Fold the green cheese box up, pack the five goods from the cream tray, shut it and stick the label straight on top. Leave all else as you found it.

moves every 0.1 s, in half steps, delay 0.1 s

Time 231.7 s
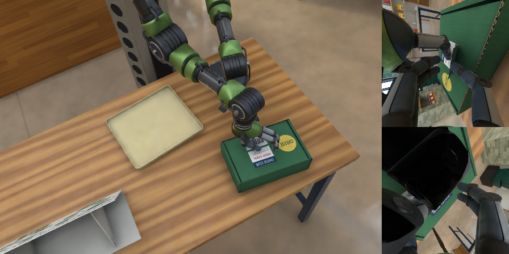C558 R536758392556582488580443483045t500468645i512530646m488530646e461700460 L527756404529544415486590541019t500518646i512483647m488483647e500692527

L500492515
L503494514
Rt500498500 L504494517
L506492516
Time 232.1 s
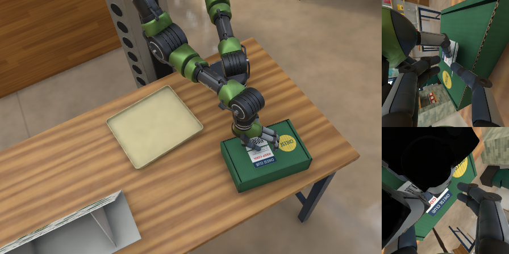C558 R536758392556582488580443483045t500468645i512530646m488530646e461700460 L527756406529544415486590542019t500518646i512483647m488483647e499694530

Rt500499501 L507494514
L506496511
hold
hold
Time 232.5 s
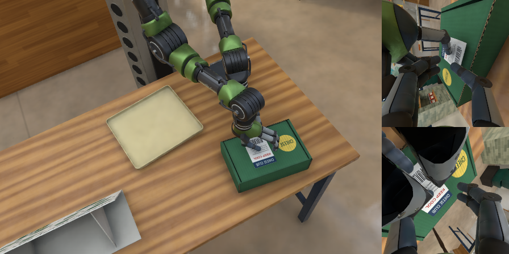C558 R536758392556582488580443483045t500468646i512530646m488530646e461700460 L528755408529544415486590541019t500518646i512483647m488483647e500696532

hold
Rt500498500
hold
hold
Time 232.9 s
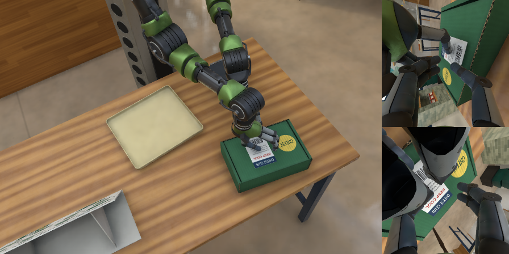C558 R536758392556582488580443483044t500469646i512530646m488530646e461700460 L528755409529544415486590541019t500518646i512483647m488483647e500696532

R500500504
hold
hold
R498502499 L500498520t500506500i500494500m500493500
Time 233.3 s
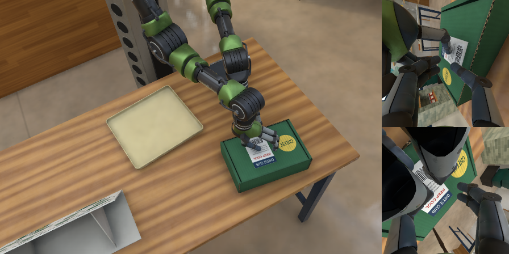C558 R536758393556582488580443483044t500469646i512530646m488530646e461700460 L528755409529544415486590541019t500518646i512483647m488483647e500696532

R494504493 L503496538t500515500i500485500m500485500
R487504475 L512496568t500522500i500478500m500478500
R480504456 L521490588t500521500i500476499m500479500
R487502440 L534490602
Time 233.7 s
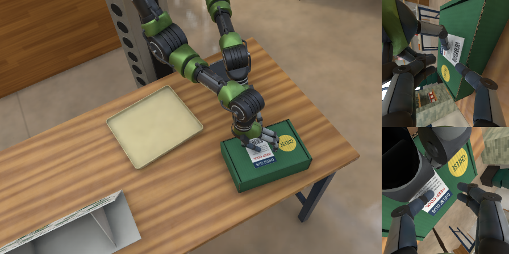C558 R536759391556582488580443483043t500470645i512530646m488530646e461699459 L529755413529544415486590541045t500532646i512470647m488470647e499700538

R504500436t500495501 L544484604i500493500
R529500454 L551482603
R550500480t500494501 L553482598
R554502511t500494501 L547486582i500501500
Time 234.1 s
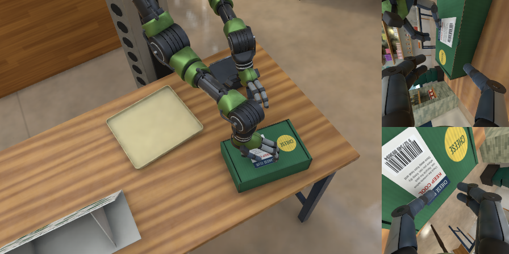C558 R536758382556582488580443483043t500470645i512530646m488530646e464693452 L535752430529544415486590542072t500545646i512455647m488456647e499708554

R548504536 L536488564
R523506558t500495501 L521492537
R499506576t500495501 L509494519
R480508585
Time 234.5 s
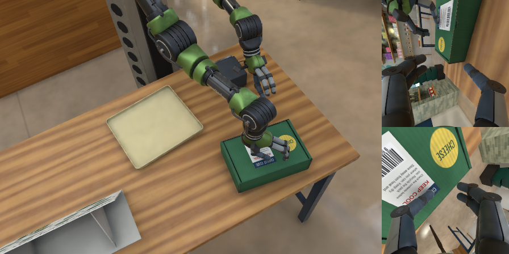C558 R544758384556582487580443483044t500469645i512530646m488530646e469691452 L542750441529544415486590541072t500545646i512456647m488456647e499712563

R473506586t500494501
R465506576
R458506562
R444506534
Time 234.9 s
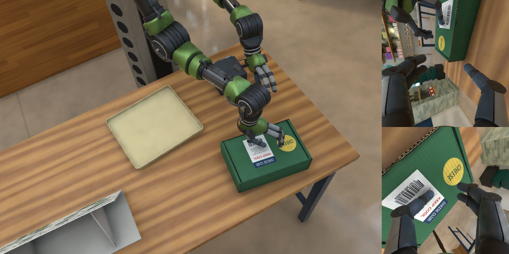C558 R540759397556582487580443483044t500469645i512530646m488530646e462700462 L542750442529544415486590541072t500545646i512456647m488456647e499712564

R435506504t500493501
R447504472
R469504451
R492502444
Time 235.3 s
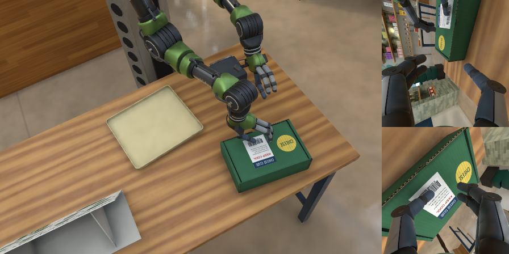C558 R532759400556582488580443483043t500470645i512530646m488530646e455705467 L542750442529544415486590541072t500545646i512456647m488456647e499712564

R506500446t500492501
R509486460
R504468476
R488454488t500494501
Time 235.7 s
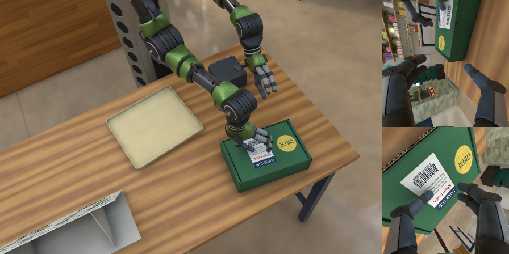C558 R532758391556582488580443483046t500467645i512530646m488530646e458701460 L542750442529544415486590541072t500545646i512456647m488456647e499712564

R467446495496500498500t500502500
R433446499493500497500t500505499
R403448501489500495500t500506499
R379454502485500495500
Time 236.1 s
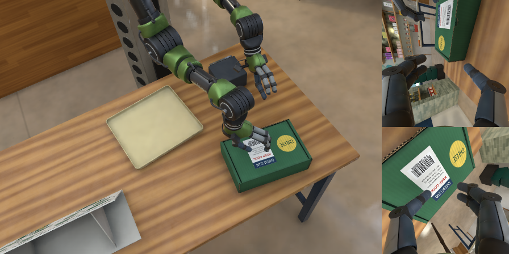C558 R527751389556582487580442483048t500465646i512530646m488530646e456702461 L542750442529544415486590541072t500545646i512456647m488456647e499712564

R368462503481500494500
R361468503479500493500
R363470504479500493500
R383474503483500495500
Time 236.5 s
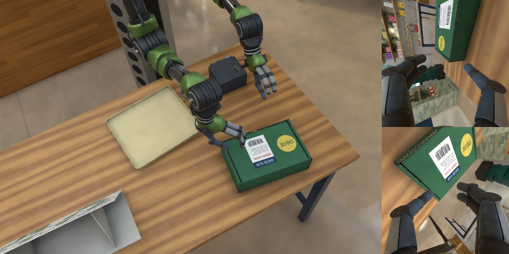C558 R507744389559578479578438489045t500468645i512530646m488530646e443709470 L542750442529544415486590541072t500545646i512456647m488456647e499712564

R409480504486500496500
R446488503
R475494502
R493496501
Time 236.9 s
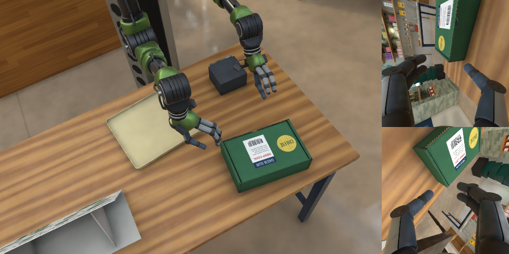C558 R490740389561574473576435495045t500468645i512530646m488530646e435713478 L542750442529544415486590541072t500545646i512456647m488456647e499712564

hold
hold
hold
hold
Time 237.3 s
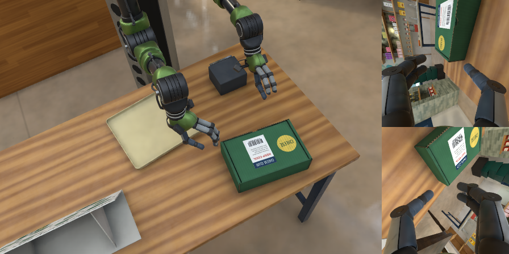C558 R489740388561574472576435495045t500468645i512530646m488530646e434713478 L542750442529544415486590541072t500545646i512456647m488456647e499712564

hold
hold
hold
hold
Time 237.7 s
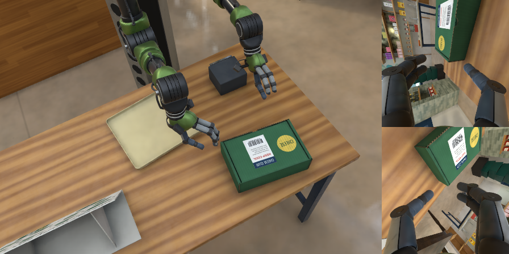C558 R489740388561574472576435495045t500468645i512530646m488530646e434713478 L542750442529544415486590541072t500545646i512456647m488456647e499712564

hold
hold
hold
hold
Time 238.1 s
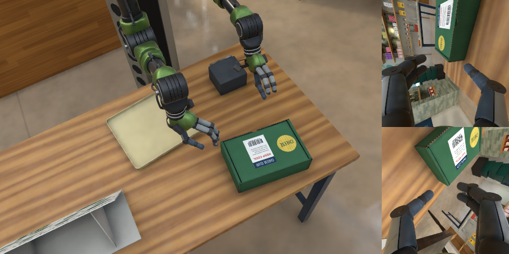C558 R489740388561574472576435495045t500468645i512530646m488530646e434713478 L542750442529544415486590541072t500545646i512456647m488456647e499712564

done
